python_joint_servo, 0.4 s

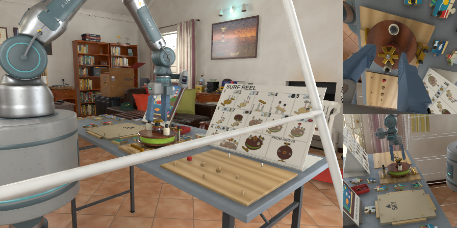R joints 5 33 115 -1 32 85, 513 -42 925, -1 0 -100, 100 2 -1, 56. Torso joints 226. Base. Camera -56 -884 1111, 58 80 -16, 81 -59 1
arm.servo_j([0.085, 0.569, 2.015, -0.010, 0.562, 1.479])
arm.gripper.move(0.056)
torso.move(0.226)
base.move(0.000, 0.000, 0.000)

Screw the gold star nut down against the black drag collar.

arm.servo_j([0.046, 0.547, 2.060, 0.005, 0.541, 0.515])
